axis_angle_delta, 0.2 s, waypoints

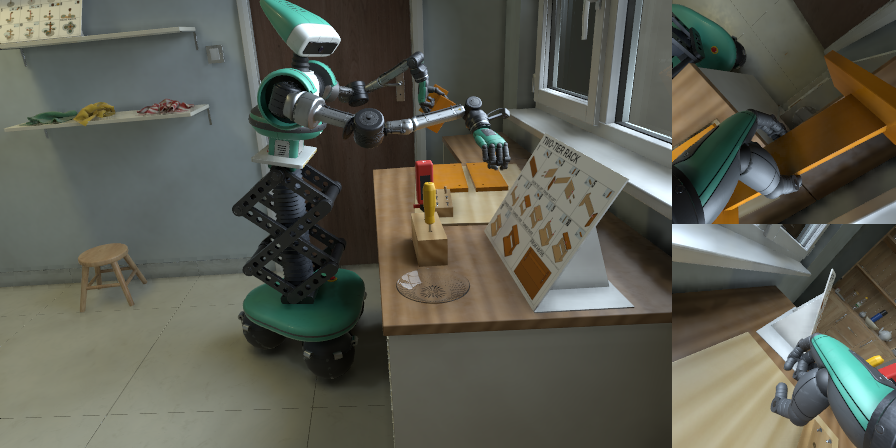R 719 -325 861, 8 -19 -98, 37 -91 21, 10, tips 17 29 107, 18 65 108, 6 43 74, -10 40 66, -21 39 60. L 574 368 965, 81 14 -56, 57 0 82, 54, tips 15 -12 124, 23 -80 125, 7 -81 125, -10 -43 56, -22 -42 51. Base. Camera 501 -1820 1291, -18 92 -36, 98 16 -9

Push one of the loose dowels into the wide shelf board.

right position: 0.0 0.0 0.0; gripper: 1.0; thumb: 0.0 0.0 0.0; index: 0.0 0.0 0.0; middle: 0.0 0.0 0.0; ring: 0.0 0.0 0.0; little: 0.1 0.0 0.0
left position: 0.0 -0.1 0.1; rotation: 0.24 0.53 0.81 0.1; gripper: 3.9; thumb: 0.2 -3.0 -0.6; index: -0.1 1.6 -0.3; middle: -0.1 1.7 -0.5; ring: 0.0 0.1 0.0; little: 0.1 0.0 0.0
base: 0.0 0.0 0.0
